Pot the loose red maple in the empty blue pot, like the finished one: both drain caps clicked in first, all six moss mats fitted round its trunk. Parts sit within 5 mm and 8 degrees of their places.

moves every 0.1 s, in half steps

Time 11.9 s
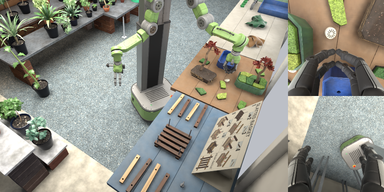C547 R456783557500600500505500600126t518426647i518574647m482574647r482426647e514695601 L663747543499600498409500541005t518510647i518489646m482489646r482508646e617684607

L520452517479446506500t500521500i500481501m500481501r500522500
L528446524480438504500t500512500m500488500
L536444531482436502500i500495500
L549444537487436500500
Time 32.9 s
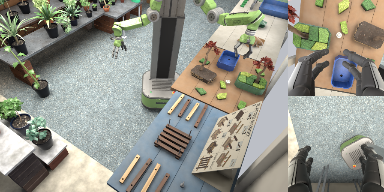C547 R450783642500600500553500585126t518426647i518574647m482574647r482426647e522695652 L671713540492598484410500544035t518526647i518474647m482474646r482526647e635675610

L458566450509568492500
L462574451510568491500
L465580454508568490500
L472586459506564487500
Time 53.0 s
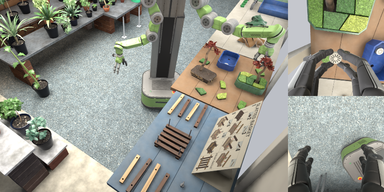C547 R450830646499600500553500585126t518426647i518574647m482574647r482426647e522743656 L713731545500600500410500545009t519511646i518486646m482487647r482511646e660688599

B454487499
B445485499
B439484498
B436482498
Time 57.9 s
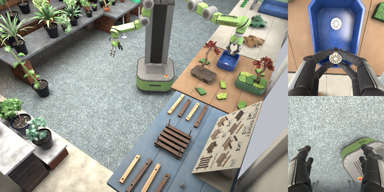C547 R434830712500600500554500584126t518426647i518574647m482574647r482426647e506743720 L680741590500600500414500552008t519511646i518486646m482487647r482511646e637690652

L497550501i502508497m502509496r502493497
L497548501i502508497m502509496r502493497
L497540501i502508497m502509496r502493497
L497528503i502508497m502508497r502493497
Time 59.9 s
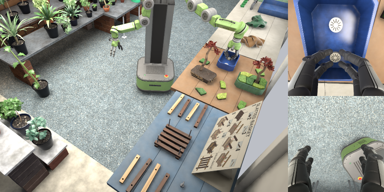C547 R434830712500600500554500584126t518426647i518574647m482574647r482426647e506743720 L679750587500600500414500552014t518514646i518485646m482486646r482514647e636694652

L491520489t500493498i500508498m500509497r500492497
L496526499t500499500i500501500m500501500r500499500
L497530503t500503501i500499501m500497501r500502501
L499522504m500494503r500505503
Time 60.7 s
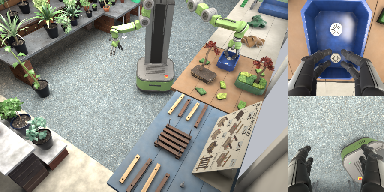C547 R434830711499600500554500584126t518426647i518574647m482574647r482426647e506743720 L678745586500600500414500552024t518521647i518480646m482476648r482524648e636692650

L498442506m500497499r500503499
L496464505m500502499r500498499
Lm500503499r500497499
hold
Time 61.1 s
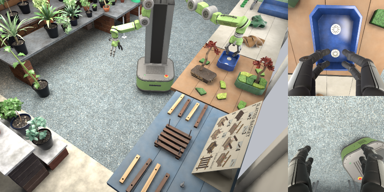C547 R434830712500600500554500584126t518426647i518574647m482574647r482426647e506743720 L678739586500600500414500552030t518523646i518477646m482476647r482524647e636688650

hold
hold
hold
hold
hold
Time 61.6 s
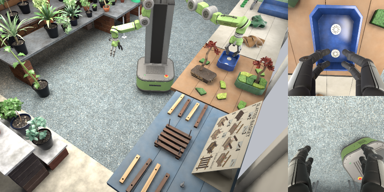C547 R434830712500600500554500584126t518426647i518574647m482574647r482426647e506743720 L678739586500600500414500552030t518523646i518477646m482476647r482523646e636688650

hold
hold
L499512502t500495500i500504500m500505500r500495500
L499528502
L499540502t500495500i500504500m500505500r500495500
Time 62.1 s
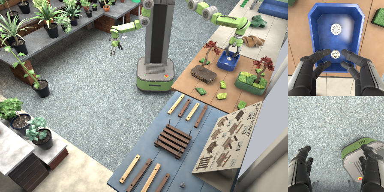C547 R434830712500600500554500584126t518426647i518574647m482574647r482426647e506743720 L678741586500600500414500552025t518520647i518479646m482479647r482521646e636690650

L500542500t500495500i500504500m500505500r500495500
L499542502i500504500m500505500r500495500
L497538501i500504500
L497534501t500497499i500505499m500505499r500495499
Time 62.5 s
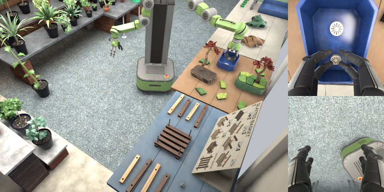C547 R434830711500600500554500584126t518426647i518574647m482574647r482426647e506743720 L678751586500600500414500552014t518515646i518484646m482485646r482515646e636693650

L497532501t500499500i500501500m500501500r500499500
L497544503t500498499i500503499m500503499r500496499
L497548503502500501500t500495499i500507498m500508498r500491498
L497528503t500494497i500509496m500511497r500489497
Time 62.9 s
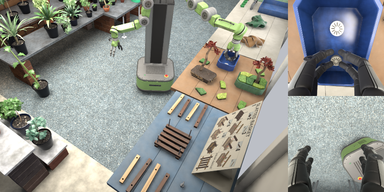C547 R434831712500600499554500584126t518426647i518574647m482574647r482426647e506742720 L678752586502600500414502552007t518512646i518488645m482486645r482515645e636692650

L499504504t500495498i500508497m500511497r500488498
L502466501t500501499i500500499m500503499r500496499
L502430501t500509502i500490503m500491503r500509503
L499424504t500514502i500484503m500484503r500515503
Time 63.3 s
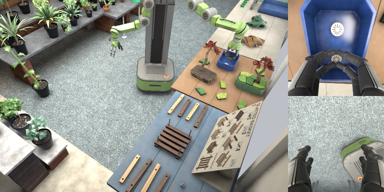C547 R434830711499600500554500584126t518426647i518574647m482574647r482426647e506743720 L679746585501600501414500552004t518511644i518491644m482491644r482509644e636691650

L496444507t500512502i500486503m500486503r500514503
L494472504
hold
hold
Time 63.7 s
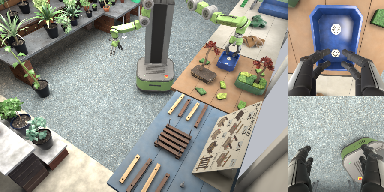C547 R434830712500600500554500584126t518426647i518574647m482574647r482426647e506743720 L678739586501600500414500552029t518523646i518478647m482478647r482522647e636688650

hold
L484494497494494506500t500503500i500497500m500497500r500503500
L467490491485486512500t500507500i500493500m500492500r500507500e493522515
L444488483475472517500i500493500m500493500e485544527
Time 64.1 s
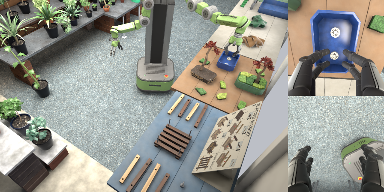C547 R434830711500600500554500584126t518426647i518574647m482574647r482426647e507743720 L675738584497600495412499548035t518526646i518475647m482475647r482525647e635689651

L425486477465464522500
L413486475458460524500
L411488476456458523500
L410492478454458523500
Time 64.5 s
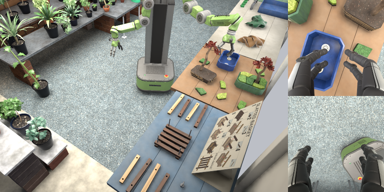C547 R434830712500600500554500584126t518426647i518574647m482574647r482426647e506742720 L659736578487593466403495522043t518530646i518470647m482470647r482530647e628704661

L412494481454458518500
L412498481451458515500
L410500480450458511500
L408500478451456507500
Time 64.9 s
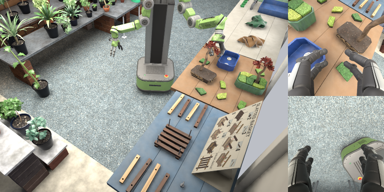C547 R434830712500600500554500584126t518426647i518574647m482574647r482426647e506742720 L640735573493575434401487495044t518530646i518470647m482470647r482530647e613722676

L408498473453454503500
L407498469452454499500
L406500466453456497500
L410502467454460493500
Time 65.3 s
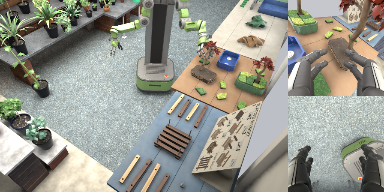C547 R434830712500600500554500584126t518426647i518574647m482574647r482426647e506742720 L622734566518550415407480469044t518530646i518470647m482470647r482530647e598733689

L419504471459464490500
L438502477467474491500
L459500484479486495500
L481500494491494497500
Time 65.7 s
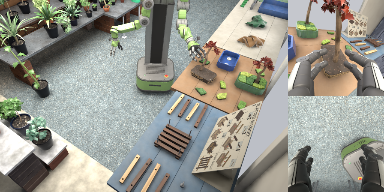C547 R434830711500600500554500584126t518426647i518574647m482574647r482426647e506742720 L610734561537529412413476456044t518530646i518470647m482470647r482530647e592737691

L494498500496498499500
L501500503
hold
hold
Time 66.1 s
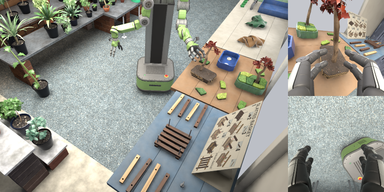C547 R434830712500600500554500584126t518426647i518574647m482574647r482426647e506742720 L609734561538527411414476456044t518530646i518470647m482470647r482530647e591737690

hold
hold
hold
L503498503
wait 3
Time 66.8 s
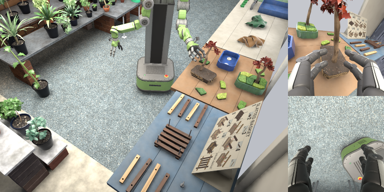C547 R434830712500600500554500584126t518426647i518574647m482574647r482426647e506742720 L609734561538527411414476456044t518530646i518470647m482470647r482530647e592737691

L505502491t500495500i500505500m500505500r500495500
L511506480
L514508471i500505500m500505500r500495500
L515510469t500497500i500505499m500505499r500495499
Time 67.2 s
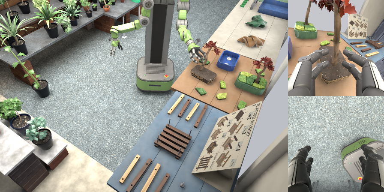C547 R434830711500600500554500584126t518426647i518574647m482574647r482426647e506742720 L611735556538527411414476456034t518525646i518475647m482475647r482525647e592736687

L517508468t500499500i500501500m500501500r500499500
L517508468
L513506473
L511506480
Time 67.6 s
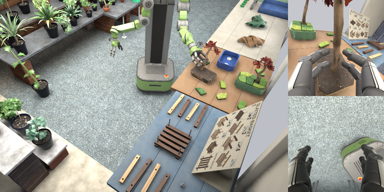C547 R434830712500600500554500584126t518426647i518574647m482574647r482426647e506742720 L614737550538527411414476456032t518524646i518476647m482476647r482524647e593735681

L508502490
L503500499
hold
Lt500498500i500503500m500503500r500497500
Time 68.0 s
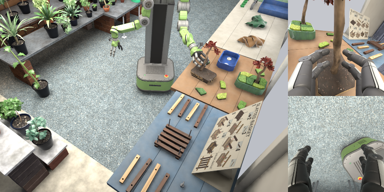C547 R434830712500600500554500584126t518426647i518574647m482574647r482426647e506742720 L615738548538527411414476456032t518524646i518476647m482476647r482524647e593734680

Lt500496500i500505500m500505500r500495500
Lt500496500i500505500m500505500r500495500
Lt500496500i500505500m500505500r500495500
Lt500496500i500505500m500505500r500495500
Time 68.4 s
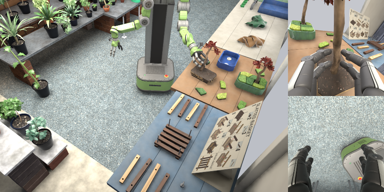C547 R434830712500600500554500584126t518426647i518574647m482574647r482426647e506742720 L615738548538527411414476456021t518519646i518482647m482482647r482519647e593734680

Lt500496500r500499500
Lt500499500i500503499m500503499r500496499
Lt500497498i500507497m500507497r500491496
Lt500494497i500511495m500512495r500486494
Lr500487495
Li500508497
hold
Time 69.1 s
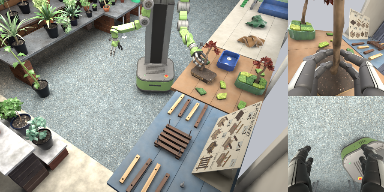C547 R434830712500600500554500584126t518426647i518574647m482574647r482426647e506742720 L615738548538527411414476456012t518515645i518487645m482485646r482517646e593734680

hold
Lt500498499i500504499m500505498r500494498
Lt500501500i500501500m500501500r500499500
Li500499500m500499500r500501500
Lt500502500i500498500m500498500r500502500
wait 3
L499498504t500501500i500497500m500498500r500501500
L498498506t500498501i500502501m500503500r500496500
Li500502501m500503500
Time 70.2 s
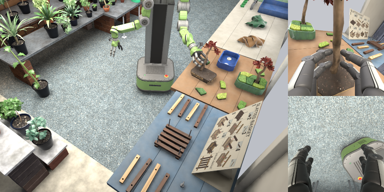C547 R434830712500600500554500584126t518426647i518574647m482574647r482426647e506742720 L615738549538527411414476456018t518518645i518484646m482482646r482519646e593734680

Lm500503501
L501498503t500496500i500504500m500499500r500501500
Lt500496500i500499500m500499500
Lt500497499i500506498m500507498r500492498
Lt500488494i500519491m500520492r500479492
Lt500480489i500531483m500531484r500469484
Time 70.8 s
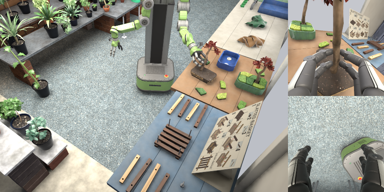C547 R434830712500600500554500584126t518426647i518574647m482574647r482426647e506742720 L614738549538527411414476456013t518515646i518486646m482485646r482516646e593734681

L501492503t500478489i500532482m500531483r500468483
L501482503
L499472502
L499466502
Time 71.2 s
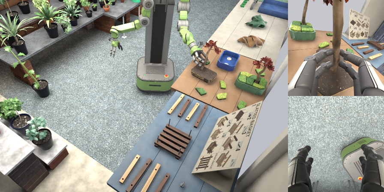C547 R434830711500600500554500584126t518426647i518574647m482574647r482426647e506742720 L615736549538528412414476456010t518513646i518487646m482487645r482515646e593734680

L499474504
hold
L499492502497500497500
hold
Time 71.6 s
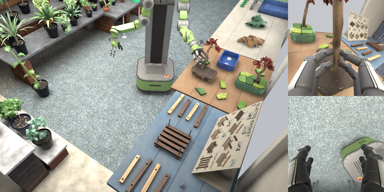C547 R434830711500600500554500584126t518426647i518574647m482574647r482426647e506742720 L615733549538527411414476456010t518513646i518487646m482487645r482515646e593733680

L499494502498500499500
hold
L503494505
L515488518500510500500
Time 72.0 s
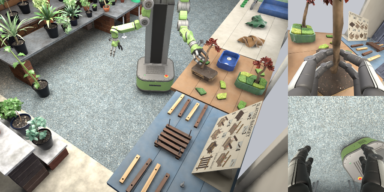C547 R434830711500600500554500584126t518426647i518574647m482574647r482426647e506742720 L615733549538527411413476456010t518513646i518487646m482487645r482515646e593733680

L531480534500520500500
L548472552500532500500e529514552
L557464562498540499500e534514549
L561458563498544499500
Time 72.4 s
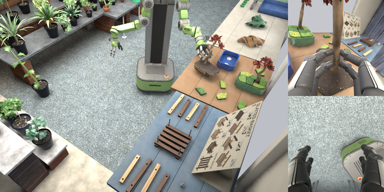C547 R434830712500600500554500584126t518426647i518574647m482574647r482426647e506743720 L623728558519528406406476474010t518513646i518487646m482487645r482515646e598736689

L560456560498544499500
L557458557498544499500
L555458555498544499500
L554458554498544499500
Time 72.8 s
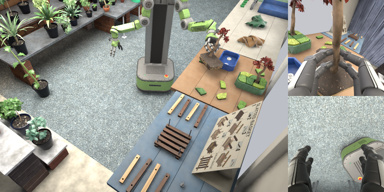C547 R434830711500600500554500584126t518426647i518574647m482574647r482426647e506743720 L634720570489527404403476504010t518513646i518487646m482487645r482515646e607734691

L554458554497544501500
L554460552499544502500
L555460550500542500500
L543466542500534500500
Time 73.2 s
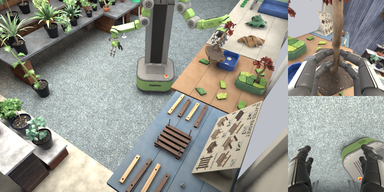C547 R434830711500600500554500584126t518426647i518574647m482574647r482426647e506743720 L644712580461527412409476534010t518513646i518487646m482487645r482515646e621728686

L530476531500524500500
L513488517500514500500
hold
hold
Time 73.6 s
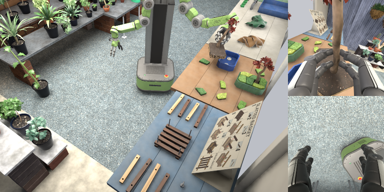C547 R434830711500600500554500584126t518426647i518574647m482574647r482426647e506743720 L648710584451527417413476544010t518513646i518487646m482487645r482515646e627724684

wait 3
L497496503
hold
hold
L497494501
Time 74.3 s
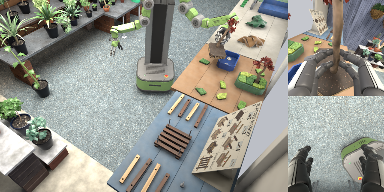C547 R434830711500600500554500584126t518426647i518574647m482574647r482426647e507743720 L648710584451527417413476544010t518513646i518487646m482487645r482515646e627724684

hold
B501501500
B505508500
B513521499
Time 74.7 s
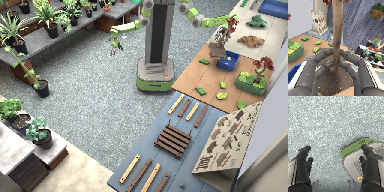C547 R435830711500600500554500584126t518426647i518574647m482574647r482426647e507743720 L648709584451527417413476544010t518513646i518487646m482487645r482515646e628724683

B521534498
B527542498
B528543498
B524537498
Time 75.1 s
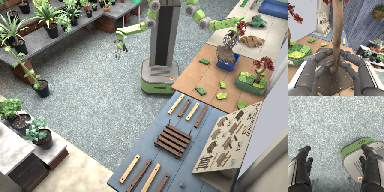C547 R451830701499600500555500584126t518426647i518574647m482574647r482426647e523743709 L664710572450527418414476544010t518513646i518487646m482487645r482515646e643724672

B516525499
L485486512498500499500
hold
hold
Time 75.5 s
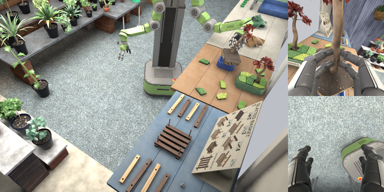C547 R457830696499600500555500584126t518426647i518574647m482574647r482426647e528743704 L670710567450527418414476544010t518513646i518487646m482487645r482515646e648724668

hold
hold
hold
hold
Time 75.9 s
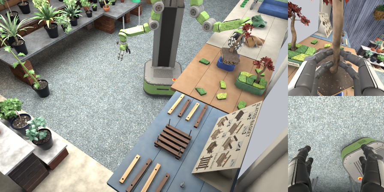C547 R456830697500600500555500584126t518426647i518574647m482574647r482426647e528743705 L669710568450527418414476544010t518513646i518487646m482487645r482515646e649724668

hold
hold
hold
L501496504
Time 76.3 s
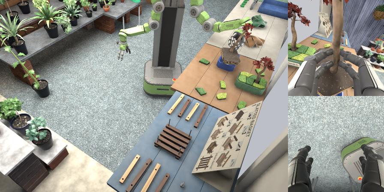C547 R456830697500600500555500584126t518426647i518574647m482574647r482426647e529743705 L669710568450527418414476544010t518513646i518487646m482487645r482515646e649724668

L512502515500510500500
L522506529500520500500
L534512543498530499500
L540520551498536499500
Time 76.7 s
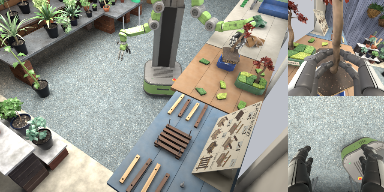C547 R456830697500600500555500584126t518426647i518574647m482574647r482426647e529743705 L673712573440527425420476555010t518513646i518487646m482487645r482515646e654721667

L543526555500538500500
L540528551500536500500
L531524540500530500500
L518516527500520500500
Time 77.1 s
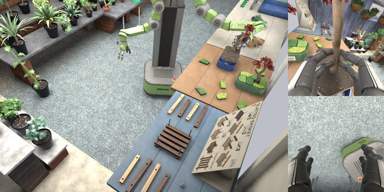C547 R456830697500600500555500584126t518426647i518574647m482574647r482426647e529743705 L680717582425527440434476571010t518513646i518487646m482487645r482515646e666712664

L508506515501510498500
hold
hold
hold
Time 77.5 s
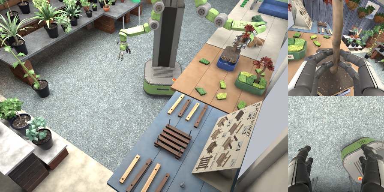C547 R456830697500600500555500584126t518426647i518574647m482574647r482426647e529743705 L682719585421528445439476575010t518513646i518487646m482487645r482515646e668710663

hold
L496504501499502502500
L492514499
L492520499497502501500
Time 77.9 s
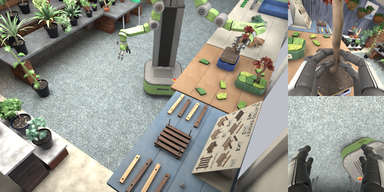C547 R456830697500600500555500584126t518426647i518574647m482574647r482426647e529743705 L681722584420527446440476576010t518513646i518487646m482487645r482515646e668710662

L496520501
L499522504
L499524504500500500500
L499528504
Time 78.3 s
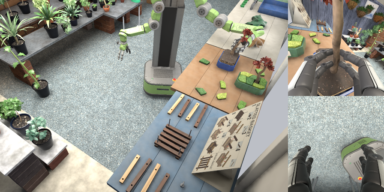C547 R456830697500600500555500584126t518426647i518574647m482574647r482426647e529743705 L681728584420527446440476576010t518513646i518487646m482487645r482515646e668711662

L497530501
L497530503
L497524503
L499512504
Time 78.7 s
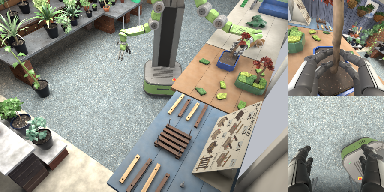C547 R456830697500600500555500584126t518426647i518574647m482574647r482426647e529743705 L681734584420527446440476576010t518514646i518487646m482487645r482515646e668713662

hold
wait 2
L499498502
hold
hold
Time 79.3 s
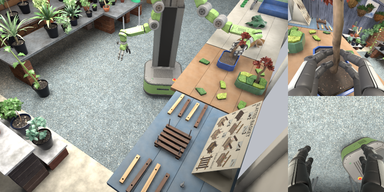C547 R456830697500600500555500584126t518426647i518574647m482574647r482426647e529743705 L681734584420527446440476576011t518515646i518487646m482486646r482516646e668713662

hold
Lt500487494i500520491m500519492r500480491
Lt500498499i500504499m500503499r500496499
Lt500501500i500499500m500499500r500501500
Lt500501500i500499500m500499500r500501500
Lt500501500i500498500m500499500r500501500
Lt500502500m500498500r500502500
Lt500508500i500491500m500492500r500507500
Lt500511500i500488500m500488500r500511500
